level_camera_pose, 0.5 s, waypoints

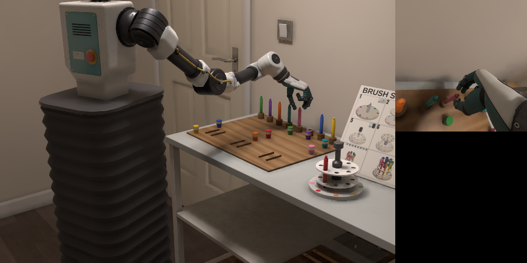R 394 573 1976, 11 99 0, 99 -11 0, 23, tips 15 28 125, 23 66 125, 6 66 126, -10 40 66, -22 40 59. Base. Camera 691, -1 32 95, 100 3 0
R598643744511599500599489500023t500500500i500500500m500500500r500500500l500500500 B500500500

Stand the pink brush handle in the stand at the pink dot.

R599647744511599500599489499016t500506500i500495500m500494500l500500499
